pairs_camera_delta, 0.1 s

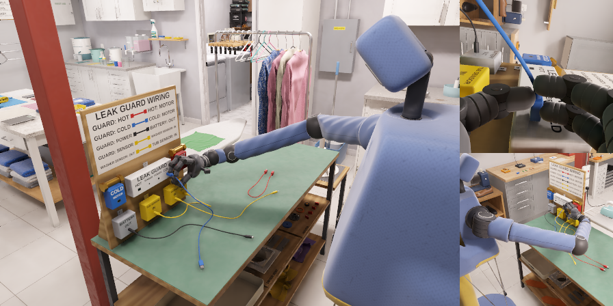R -243 95 1358, -60 28 -75, 7 -92 -39, 0, tips 0 -13 160, 15 6 158, -15 14 162. Base. Camera 843, -2 -91 -40

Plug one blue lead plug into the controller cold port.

position x=+1 y=+0 z=+0 rotation rx=-0.1 ry=-0.1 rz=+0.0 grip=-1 thumb thumb_x=+0 thumb_y=-2 thumb_z=-4 index index_x=+0 index_y=+9 index_z=-1 middle middle_x=+0 middle_y=+0 middle_z=-5 | base forward=+0 left=+0 turn_left=+0.0
